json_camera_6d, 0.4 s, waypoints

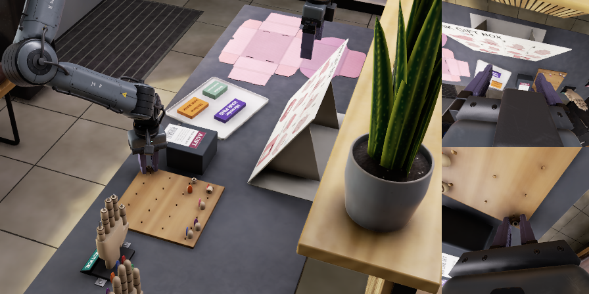R -199 54 1727, -3 77 64, -94 19 -28, 22. L 229 -260 1575, -3 77 63, -35 58 -73, 94. Base. Camera 1163, 3 -77 -63
{"right": {"position": [-0.199, 0.054, 1.727], "rotation": [0.339, 0.606, -0.719, -0.940, 0.194, -0.280], "gripper": 0.022}, "left": {"position": [0.229, -0.260, 1.575], "rotation": [0.937, 0.243, -0.252, -0.349, 0.584, -0.733], "gripper": 0.094}, "base": [0.000, 0.000, 0.000]}

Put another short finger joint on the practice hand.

{"right": {"position": [-0.199, 0.053, 1.726], "rotation": [0.339, 0.606, -0.719, -0.940, 0.194, -0.279], "gripper": 0.000}, "left": {"position": [0.229, -0.260, 1.575], "rotation": [0.937, 0.243, -0.252, -0.349, 0.584, -0.733], "gripper": 0.094}, "base": [0.000, 0.000, 0.000]}
